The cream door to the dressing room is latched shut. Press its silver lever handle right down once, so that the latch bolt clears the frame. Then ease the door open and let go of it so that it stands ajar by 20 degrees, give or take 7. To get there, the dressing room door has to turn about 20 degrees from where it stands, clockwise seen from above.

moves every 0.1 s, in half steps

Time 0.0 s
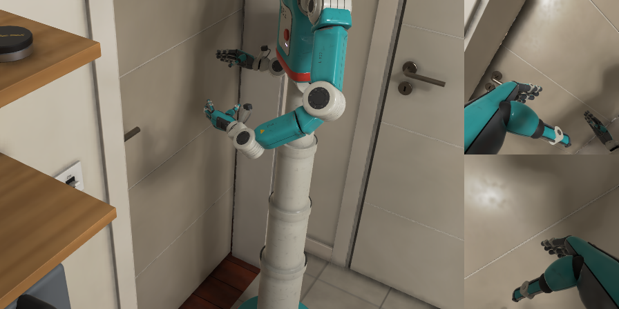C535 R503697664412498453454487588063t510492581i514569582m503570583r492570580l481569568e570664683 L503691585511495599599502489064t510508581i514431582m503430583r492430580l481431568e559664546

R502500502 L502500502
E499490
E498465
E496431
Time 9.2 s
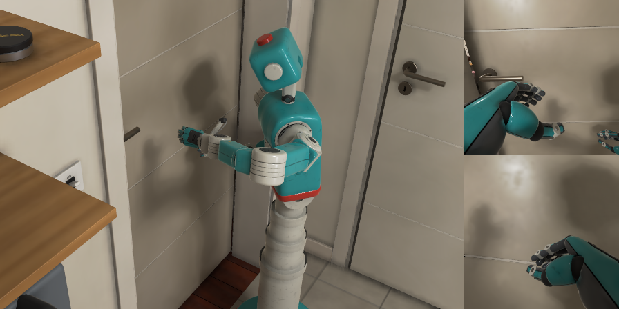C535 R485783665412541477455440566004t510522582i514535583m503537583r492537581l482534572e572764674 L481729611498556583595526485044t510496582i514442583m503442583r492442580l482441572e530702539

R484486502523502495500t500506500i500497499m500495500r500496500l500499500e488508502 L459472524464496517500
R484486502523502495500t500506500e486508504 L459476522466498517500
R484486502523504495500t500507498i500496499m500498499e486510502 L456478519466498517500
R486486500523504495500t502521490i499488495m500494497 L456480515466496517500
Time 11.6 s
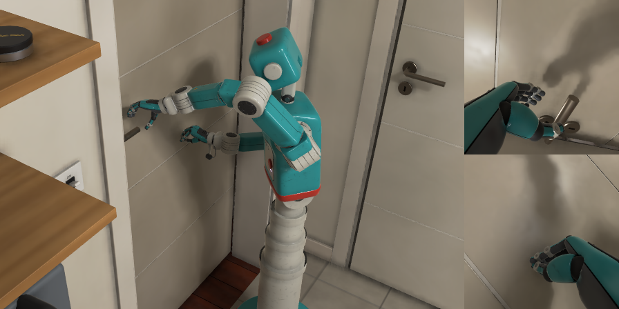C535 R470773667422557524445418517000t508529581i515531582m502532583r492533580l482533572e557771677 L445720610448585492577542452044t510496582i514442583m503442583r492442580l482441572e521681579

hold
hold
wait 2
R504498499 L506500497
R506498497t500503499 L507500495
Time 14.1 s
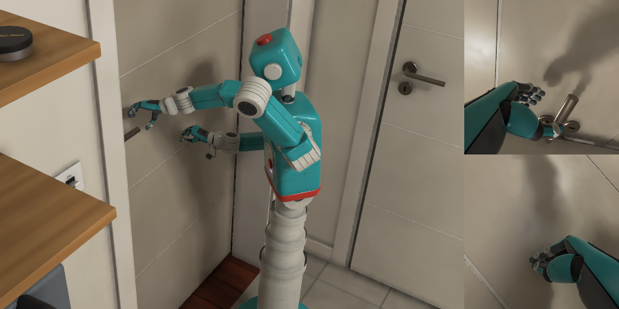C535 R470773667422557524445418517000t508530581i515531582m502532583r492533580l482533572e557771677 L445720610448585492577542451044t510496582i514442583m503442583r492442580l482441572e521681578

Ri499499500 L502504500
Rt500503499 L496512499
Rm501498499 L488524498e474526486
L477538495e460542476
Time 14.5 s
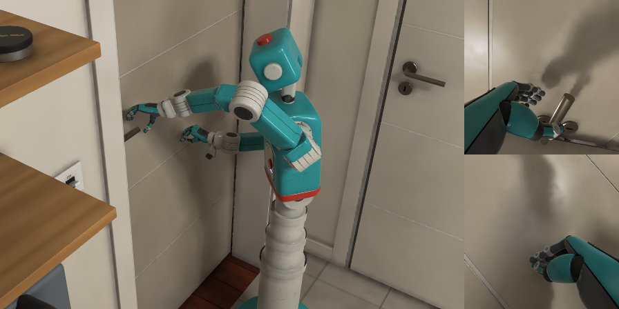C535 R471773667422557524445418517000t508530581i515532583m502532583r492533580l482533572e557771677 L443724610448585492577542451044t510496582i514442583m503442583r492442580l482441572e519684577

L471548494e454556475
L469554495e454562478
L473552494t500496500i500505500m500505500r500505500l500506500e459564484
L477546493e468558487
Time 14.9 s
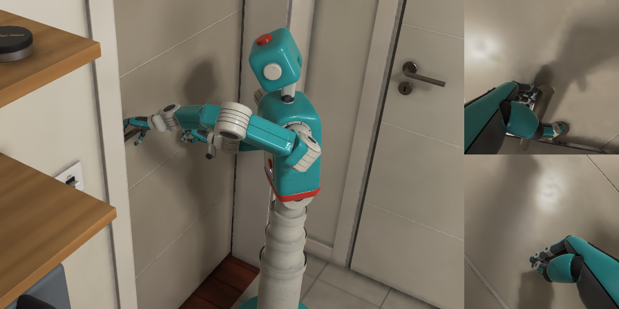C535 R470773667422557524445418517000t509530581i515532583m503532583r492533580l482533572e557771677 L436735609448585492577542452040t510494582i514445583m503445583r492445580l482445572e510695573

L481538495t500496500i500505500m500505500r500505500l500505500e475550494
Rt500502499 L487524496t500496500i500505500m500505500r500505500l500505500e484534498
L495514497t500496500i500505500m500505500r500505500l500505500e488522502
Lt500496500i500505500m500505500r500505500l500505500
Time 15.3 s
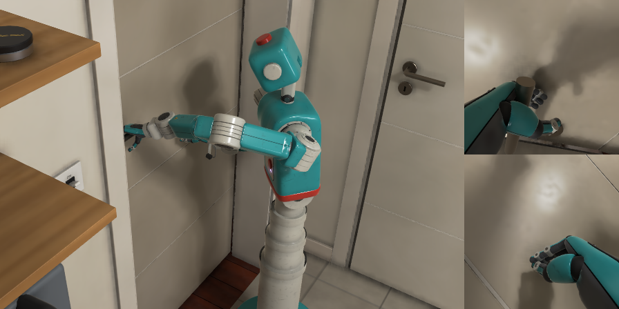C535 R470773667422557524445418517000t509530581i515532583m503532583r492533580l482533572e557771677 L433740609448585492577542452029t510489582i514451583m503451583r492451580l482451572e507702571

L504500499t500496500i500505500m500505500r500505500l500505500
Lt500495500i500505500m500505500r500506500l500505500
Lt500495500i500505500m500505500r500505500l500505500
Lt500495500i500505500m500505500r500506500l500505500
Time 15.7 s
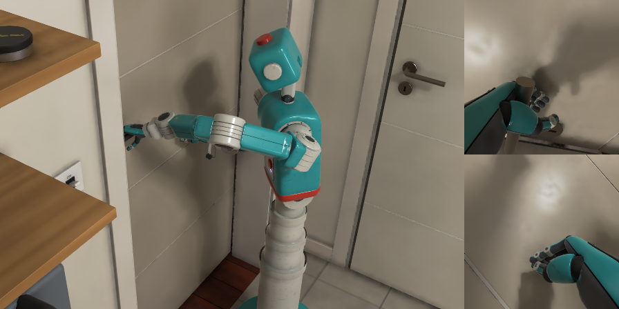C535 R470773667422557524445418517000t509529581i515532583m503532583r492533580l482533572e557771677 L433740609448585492577542452017t510484582i514457583m503457583r492457581l482457572e506703571

L504502497498500502500t500495500i500505500m500505500r500506500l500505500
L502508498493500505500t500495500i500505500m500505500r500506500l500505500
L501516494485500508500t500494500i500506500m500505500r500506500l500505500e491522497
L499524492478500513500t500494500i500506500m500505500r500506500l500505500e489534494
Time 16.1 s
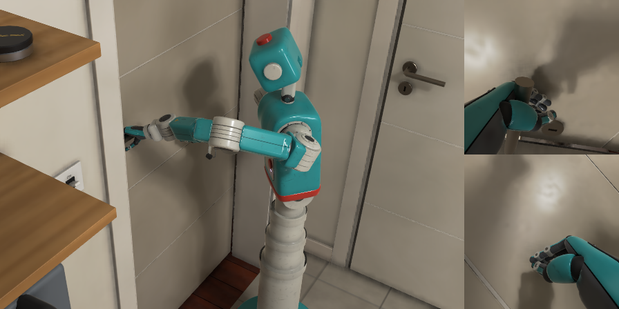C535 R471773667422557524445418517000t509529581i515532583m503532583r492533580l482533572e557771677 L433741608446583488575542449006t510479582i514462583m503462583r492464581l481463572e506704571

Ri499498499m500499499 L496528488470500519500t500494500i500506500m500505500e489540494
L496528486469500521500t500494500m500504500l501500500e489540496
L496528484469500521500t501489496i499507498m500503499r500502500l501501500e489544496
Rm500498500 L495528482469500521500t504474483i498515492m501506495r500504500l501502499e491544495
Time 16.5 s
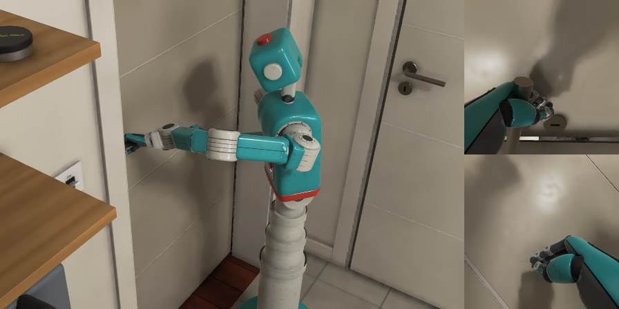C535 R471773667422557524445418517000t508530581i515532582m502533582r492533580l482533572e557771677 L431747605434569470569540440000t510472582i514467583m503468583r492469581l482465572e504712570

L493528481468500519500t507465468i497523485m501510492e493542497
L493526479470500519500t509466466i497525482m500511492l501503499e494542501
L493524479472500518500t508469469i497522484
L493520481476500516500t508473472
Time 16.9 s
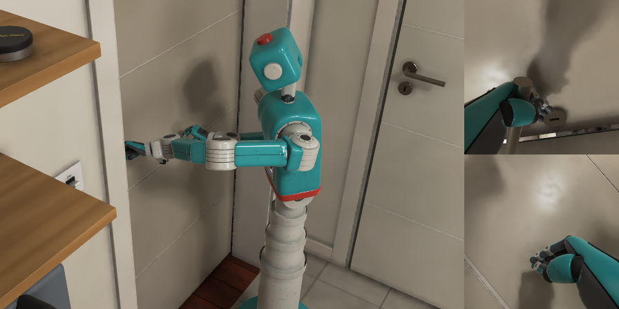C535 R471773667422557524445418517000t508529581i515532582m502532583r492533580l482533572e557771677 L429751602427553458564535432000t510456573i513475579m503472579r492472581l482466572e503719569

L496516484482500513500t506482482i498516488m501507496
L496512488487500510500t506485486
L499508490493500507500m500503499
hold
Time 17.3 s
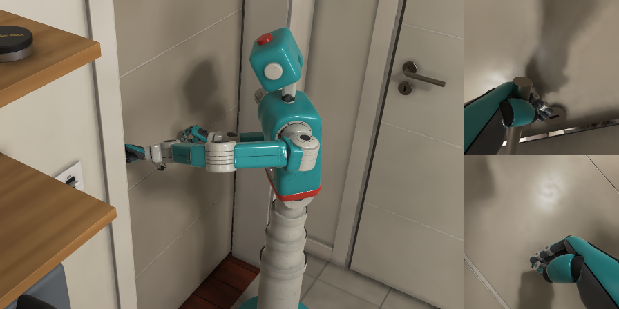C535 R471773667422557524445418517000t508529581i515532582m502532583r492533580l482533572e557771677 L428752601424547455563533429000t509454571i513477578m503474578r492472581l482466572e503721570

Li499512490
Lm500503498
hold
Li499511491
L499504496
L495504497498500502500
L490504499
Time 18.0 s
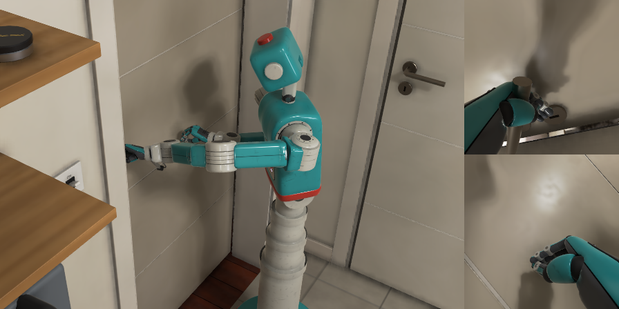C535 R471773667422557524445418517000t508529581i515532582m502532583r492533580l482533572e557771677 L427752601424546455562533429000t509454571i513478577m503475578r492472581l482466572e503721570

L484504502498502502500
R500500500 L479504505498504502500
R498500500 L475504506
R496498503 L475504508500504502500
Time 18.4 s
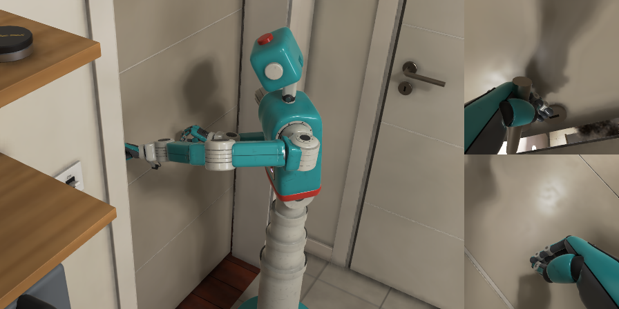C535 R470773667422557524445418517000t508529581i515532582m502532583r492533580l482533572e557771677 L423752603423546456561533428000t509454571i513478577m503475578r492472581l482466572e502723575

R494498503 L477504507
R490498503 L477504507500504502500
R489498506 L481502509502504500500t506486487i499511492e499526535
R485498508500502500500 L494494511513502492500t504496497i500501499m500495502r499493501l499496501e502514514
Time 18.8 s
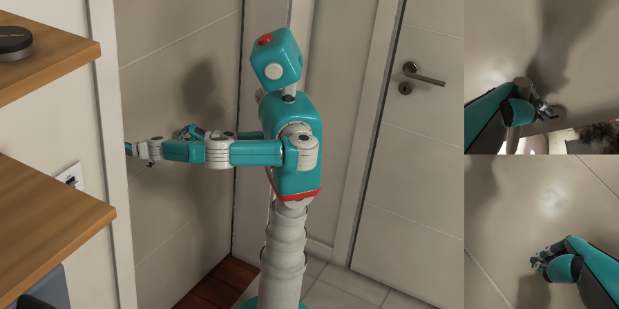C535 R468773669422557524445418517000t508529581i515532582m502532583r492533580l482533572e555771678 L418752606423549460559533427000t509454571i513477578m503474578r492472581l482466572e501726581

R485498508 L506486513522500485500t501521510i502482506m499483505r498482502l498486502e500496500
R485498508 L514478514528500482500t500539511i502471505m499471506r499475500l500480501e499486492
R485498510 L516476514530500481500t500543510i501473503m499472506r501478499l502482500e499486492
R485498510 L514476512532500481500t500552508i501477503l502488498e501486494
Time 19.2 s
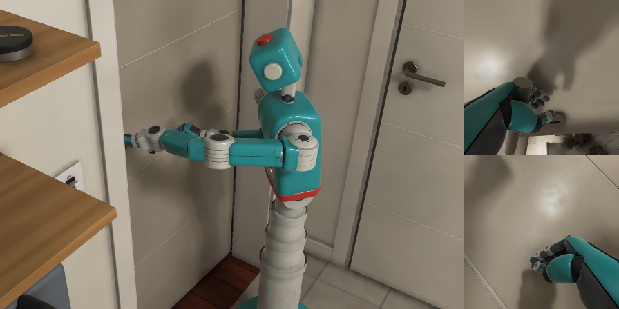C535 R464773671422557525445418518000t508529581i515532582m502532583r492533580l482533572e551772679 L421748610431567471565539434026t510486582i515450583m502449583r491446581l481444573e501724580

R487498508500502500500 L514474510532500481500t501526500i499487500m500489500r501494499l501494498e499488496
R491498505 L512472510529500479500t500505499i499494499e502494500
R494498503 L511470508529500479500t500495500
R494498503 L515462508530500481500
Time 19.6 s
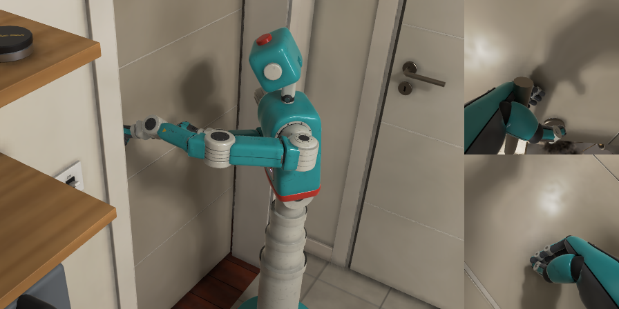C535 R462773672422558526445418518000t508529581i515532582m502532583r492533580l482533572e549772679 L423742613442581487571542443046t510498582i514442583m502442583r491442581l482443572e501721579

R493498505 L523450507526500484500t500497500
R493500505500502500500 L539432506517500489500
R493498505 L555416504
R491498505500502502500 L561408503
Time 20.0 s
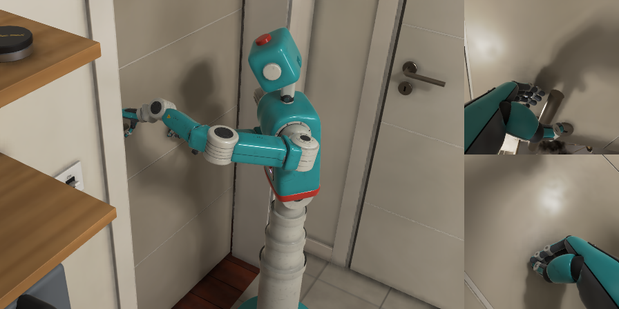C535 R459773674423558526446418519000t508529581i515532582m502532583r492533580l482533572e547772680 L431728614447585495574542447044t510496582i514442582m502442583r491442581l482442572e503714573

R489498506500502502500 L559412503
R487500508500504500500 L551424505
R481500511m500499499 L539442504
R480500513500502500500 L525460504
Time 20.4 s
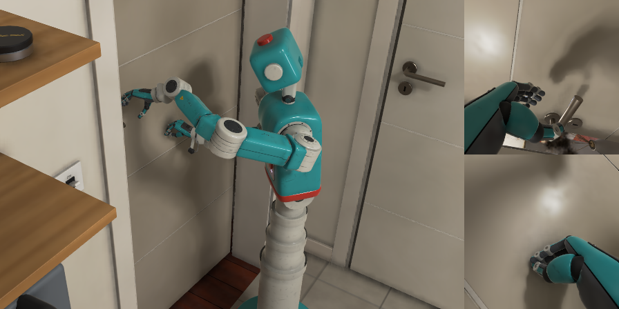C535 R456773675423557528446418520000t509529581i515532582m502530582r492530579l482533572e544772680 L440713615447585495573543447044t510496582i514442582m502442583r491442581l482442572e506705569

R478500513500502500500 L517476504
R480500513500504500500 L510488501
R482500513 L506494499
R485498510500502500500
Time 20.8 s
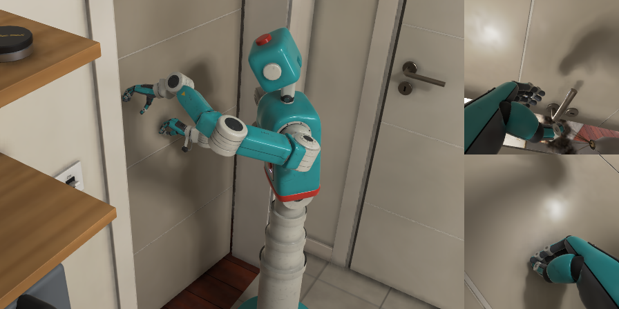C535 R452773678424557530447418521000t508529581i515532582m502532583r492532580l482533572e540772680 L441711615448585495574542447044t510496582i514442582m502442583r491442581l482442572e507704568

R485498510500504500500
R485498510
R483498511500504500500
R483498511 Le500498502
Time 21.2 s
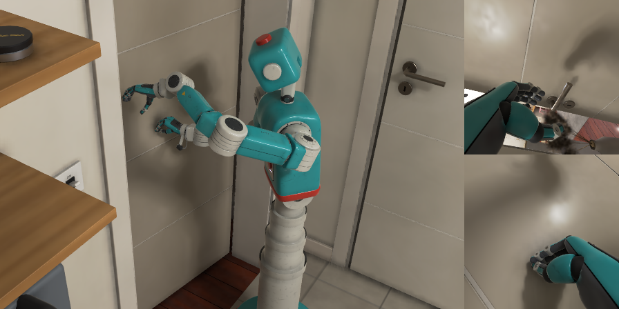C535 R448773681424557532447418522000t508529581i515532582m502532583r492532580l482533572e537772680 L441711615448585495574542447044t510496582i514442582m502442583r491442581l482442572e507703568

R485498510500502500500
R486498512500504500500
R486498512
R486498512
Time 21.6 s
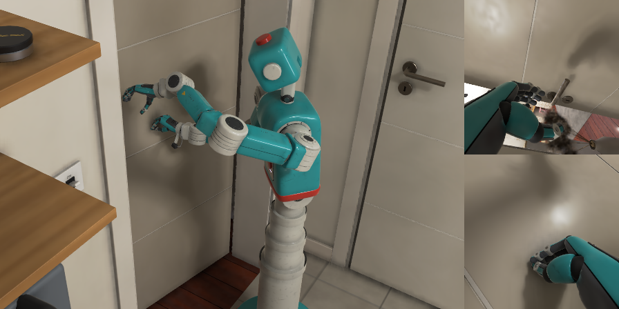C535 R444773683425558533447418523000t508529581i515532582m502532583r492532580l482533572e533772680 L441711615448585495574542447044t510496582i514442582m502442583r491442581l482442572e507703568

R485498510500502500500
R485498510500504500500
R486498512
R488498512500502500500
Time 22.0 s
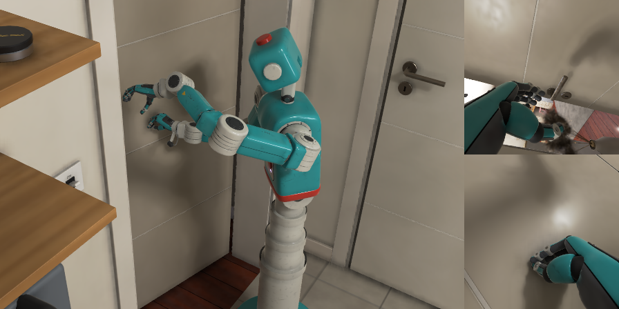C535 R441773686426558534448418524000t508529581i515532582m502532583r492530579l482533572e530771680 L441711615448585495574542447044t510496582i514442582m502442583r491442581l482442572e507703568

R489498510500502500500
R491498509500502502500
R493498507500502502500
R493498507500502500500
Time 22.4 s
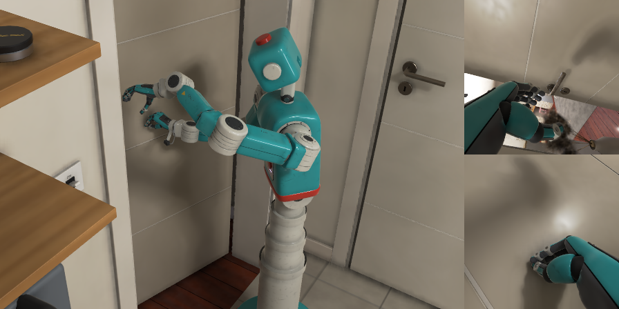C535 R439773688426557535449418525000t508529581i515532582m502532583r492532580l482533572e528771680 L441711615448585495574542447044t510496582i514442582m502442583r491442581l482442572e507703568

R493498505
R495498505500502500500
R497496505
R499498504
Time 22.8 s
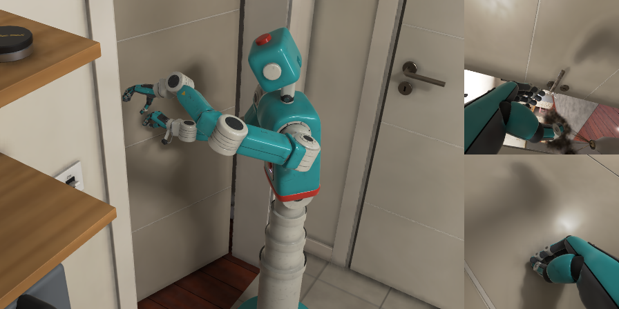C535 R437773689427557536449418526000t508529581i515532582m502532583r492532580l482533572e526770680 L441711615448585495574542447044t510496582i514442582m502442583r491442581l482442572e507703568

R499498504
R498498502
R500496500500502500500
R502498500
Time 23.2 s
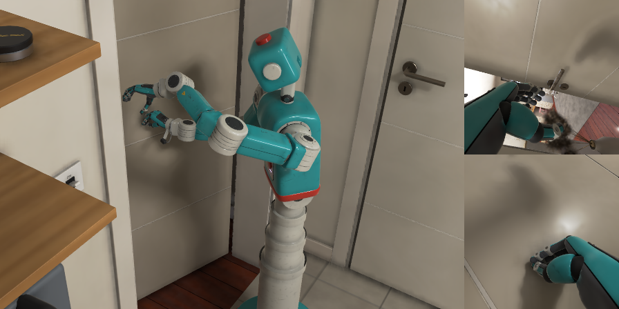C535 R436773690427558537449418526000t508529581i515532582m502532583r492532580l482533572e525770680 L441711615448585495574542447044t510496582i514442582m502442583r491442581l482442572e507703568

R502498500
hold
hold
hold
R511498490t500500499i500501500m500501500r500502500l500502501
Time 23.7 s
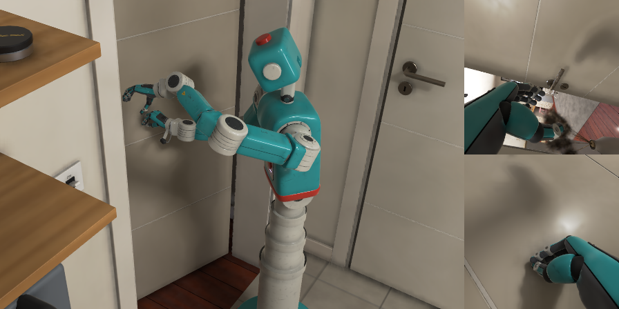C535 R436773690427558537449418527000t508529581i515532582m502532583r492533580l482533572e525770680 L441711615448585495574542447044t510496582i514442582m502442583r491442581l482442572e507703568

R521498481t500489501i501509502m500510501r499511501l498510502
R537498466t500478501i501520502m500520501r500517501l500518501
R550498456t500476501i501521500m500521500r500517500l500519500
R559498447t501484500i499516499m501515499r501511499e541518478
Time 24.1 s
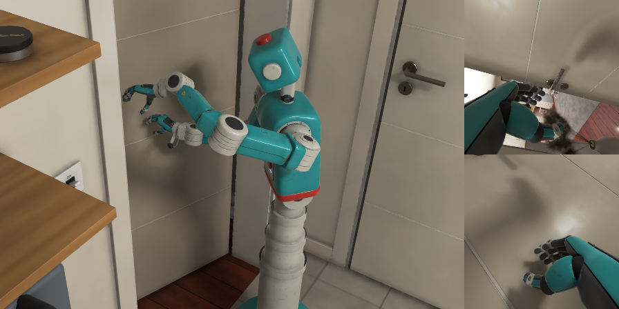C535 R443773684427558537449418526028t508511582i516549584m502549584r491548581l481550574e530772679 L441711615448585495574542447044t510496582i514442582m502442583r491442581l482442572e507703568

R559498445t501493500r500508499l501508498e543518473
R555498449e539514474
R548498456r500503500l501502499
R534498469t500501500
